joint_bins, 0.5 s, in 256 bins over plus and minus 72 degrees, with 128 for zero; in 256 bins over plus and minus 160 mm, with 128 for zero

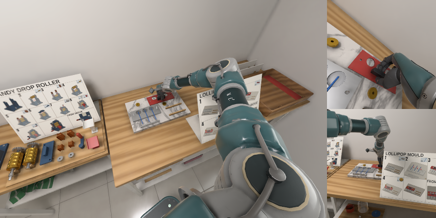R joints 80 49 -121 63 62 -23 57, 655 -389 44, 1 -2 -100, 98 -20 1, 22, tips 15 28 124, 24 66 125, 6 66 125, -10 40 66, -21 39 60. Torso joints 835. Base. Head -34 51. Camera 118 -48 700, 52 -35 -78, -56 -83 0

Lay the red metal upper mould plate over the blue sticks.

128 128 128 128 128 128 128 25 128 129 128 128 120 128 128 121 128 128 128 128 128 128 128 128 128 128 128 128 128
